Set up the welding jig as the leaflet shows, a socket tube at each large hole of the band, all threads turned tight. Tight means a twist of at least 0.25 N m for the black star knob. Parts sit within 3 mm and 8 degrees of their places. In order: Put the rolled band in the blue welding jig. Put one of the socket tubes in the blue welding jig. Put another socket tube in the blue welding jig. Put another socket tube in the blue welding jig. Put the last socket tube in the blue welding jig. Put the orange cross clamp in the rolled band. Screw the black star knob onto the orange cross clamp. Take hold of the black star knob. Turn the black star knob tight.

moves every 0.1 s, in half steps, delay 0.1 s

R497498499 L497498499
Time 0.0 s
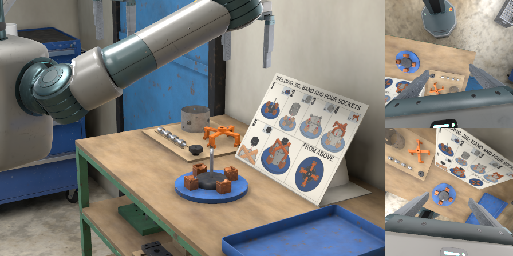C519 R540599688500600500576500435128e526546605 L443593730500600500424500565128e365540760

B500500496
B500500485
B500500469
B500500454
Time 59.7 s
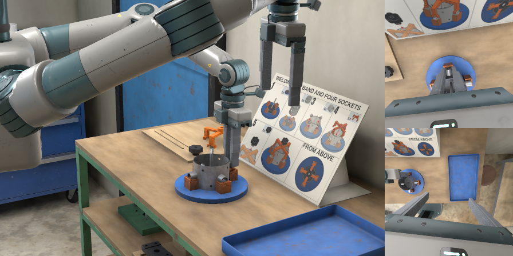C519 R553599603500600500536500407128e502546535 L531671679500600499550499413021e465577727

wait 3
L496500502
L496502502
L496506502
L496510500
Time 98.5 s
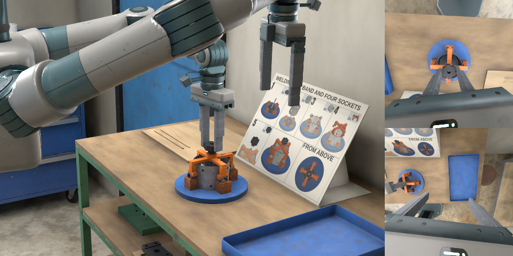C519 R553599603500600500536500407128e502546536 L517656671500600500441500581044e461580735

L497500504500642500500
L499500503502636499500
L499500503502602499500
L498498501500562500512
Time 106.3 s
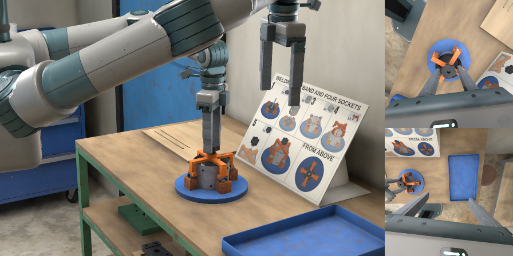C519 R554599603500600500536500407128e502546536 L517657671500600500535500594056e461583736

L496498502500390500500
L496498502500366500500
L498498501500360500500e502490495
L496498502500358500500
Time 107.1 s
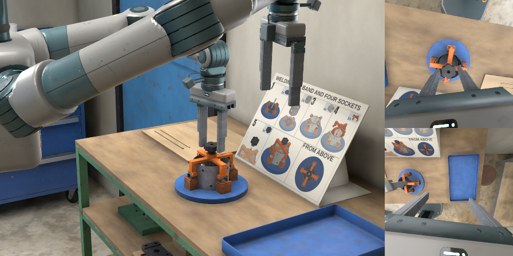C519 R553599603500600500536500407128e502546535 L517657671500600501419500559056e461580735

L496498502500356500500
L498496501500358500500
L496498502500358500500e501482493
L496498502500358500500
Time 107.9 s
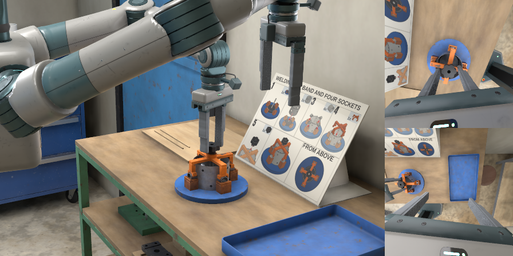C519 R553599603500600500536500407128e502546535 L517657671499600500446500416056e461573733

L498498501500358500500
L498496501500356500500
L497498499500356500500
L496498502500356500500e498474488
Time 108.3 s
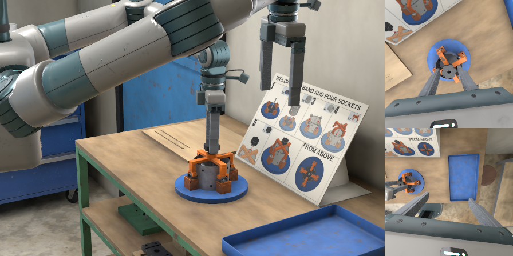C519 R553599603500600500536500407128e502546536 L517657671499600500525500403056e460569732

L496498502499358498500
L496498502500358500500
L498496501500356500500
L498498501500356500500
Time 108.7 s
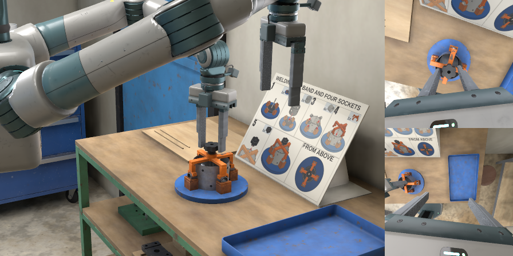C519 R553599603500600500536500407128e502546536 L517657671500600499587500451056e459564730

L498498501500380500500
L496498502500424500500
hold
hold
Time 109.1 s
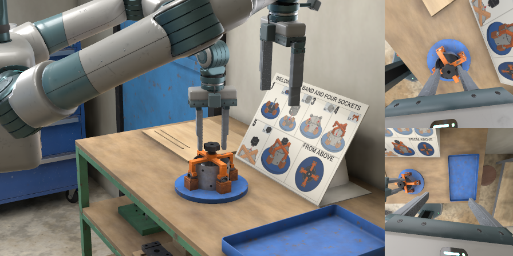C519 R553599603500600500536500407128e502546536 L517657671500600499598500519056e459560728

hold
hold
L498498501500500500460
L498498501500500500460
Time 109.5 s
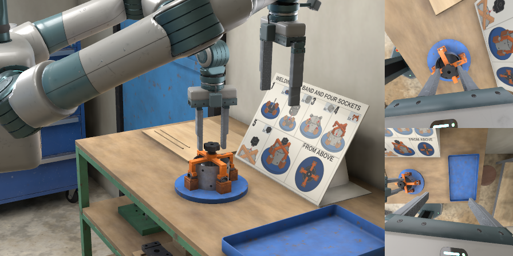C519 R553599603500600500536500407128e502546536 L517656671500600499597500524056e459559728

L498498501500500500460
L498498501500500500490
L498498501500508500490
L498498501500544500490
L498498501500584500500
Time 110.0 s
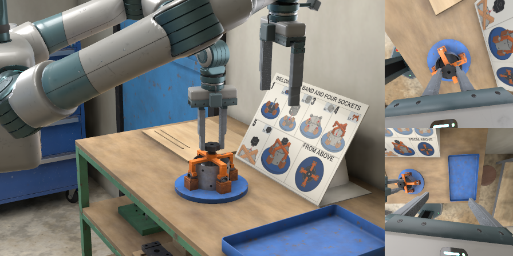C519 R553599603500600500536500407128e502546536 L517656671500600499597500523044e459559728

L498498501500616500500
L497498499500630500500e506530511
L496498500500634500500
L496498500500634500500
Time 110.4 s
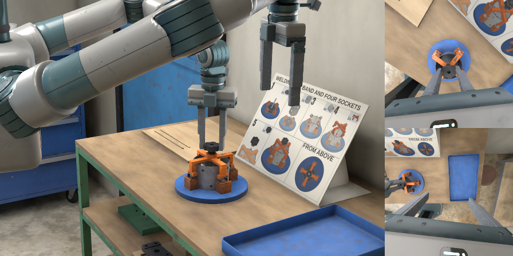C519 R554599603500600500536500407128e502546536 L517657671500600500598500478044e460563730

L496498500500636500500
L496498500500636500500
L496498500500636500500
L496498500500634500500
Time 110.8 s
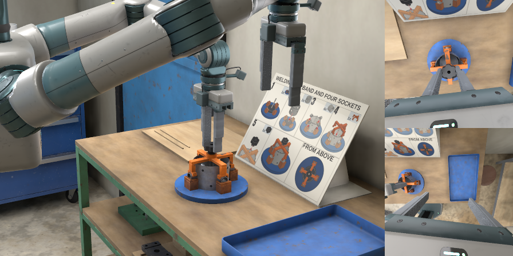C519 R554599603500600500536500407128e502546535 L517657671500600500546500411044e460568731

L496498502500634500500e505526504
L496498502500634500500
L496498502500636500500
L496498502498636501500
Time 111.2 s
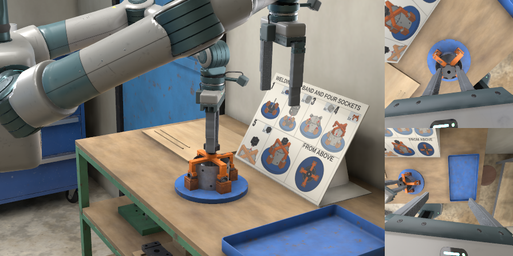C519 R554599603500600500536500407128e502546535 L517657671500600500472500404044e460572733

L496498502498636501500
L496498502500636500500e502518504
L496498502500634500500
L496498502500634500500
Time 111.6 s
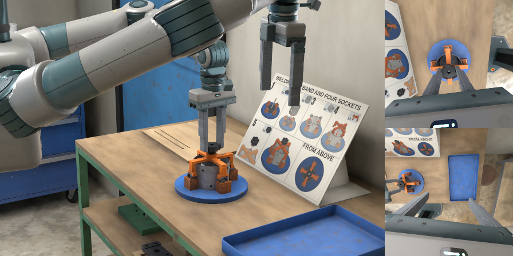C519 R553599603500600500536500407128e502546535 L517657671500600500413500451044e461576734

L496498502500634500500
L497498504500632500500
L497498504501614502500
L497498504501594502500
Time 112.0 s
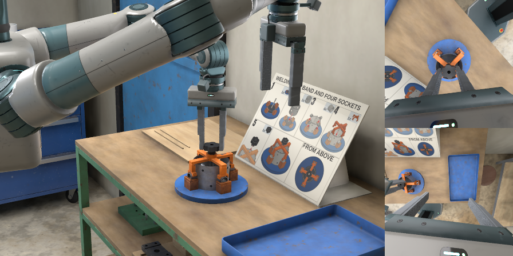C519 R553599603500600500536500407128e502546536 L517657671500600500403500524044e461578735

L497498504500576500500
L497498504500570500500
L497498504501568502500e503504496
L497498504501568502500
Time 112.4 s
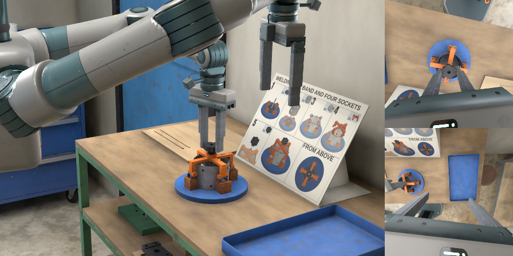C519 R553599603500600500536500407128e502546536 L517657671500600500426500568044e461580735

L499498503500566500500
L499498503500566500500
L499498503500568500500
L499498503500568500500
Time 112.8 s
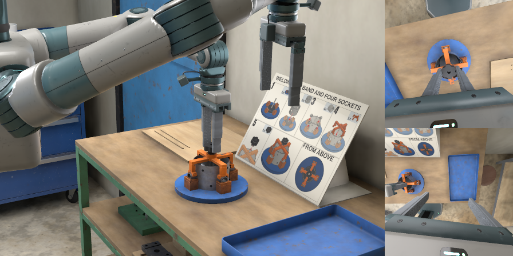C519 R553599603500600500536500407128e502546536 L517657671500600500457500590044e461581736

L499498503502568499500
L499498503502566499500
L498498501502554499500
L498498501500542500500
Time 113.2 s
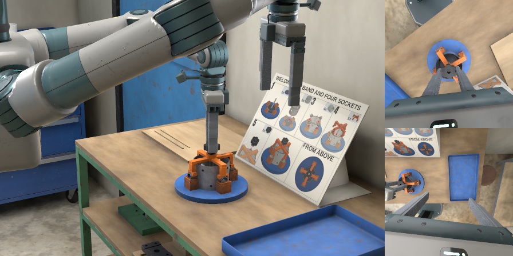C519 R553599603500600500536500407128e502546536 L517657671500600500488500599044e461582736

L496498502500492500500
hold
hold
hold
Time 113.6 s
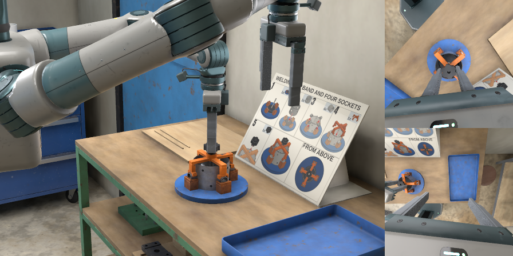C519 R554599603500600500536500407128e502546536 L517657671500600500501500600044e461583736

hold
L498498501500496500526
hold
hold
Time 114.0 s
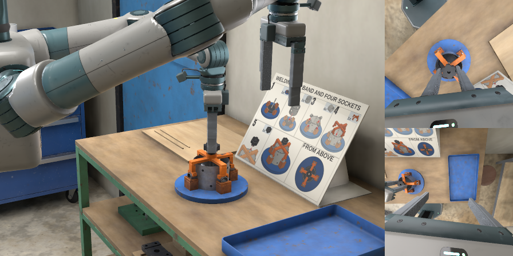C519 R553599603500600500536500407128e502546535 L517657671500600500498500600061e461583736

hold
L496494500
L496478502
L494458501
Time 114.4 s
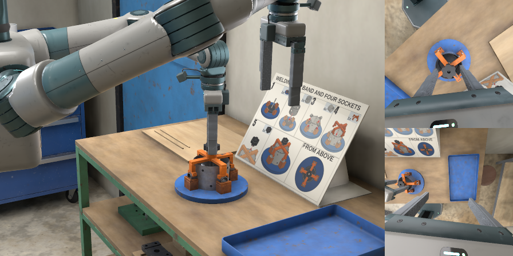C519 R554599603500600500536500407128e502546536 L517657671500600500497500600070e461583736

L489432501
L477418499
L454414499
L430422496
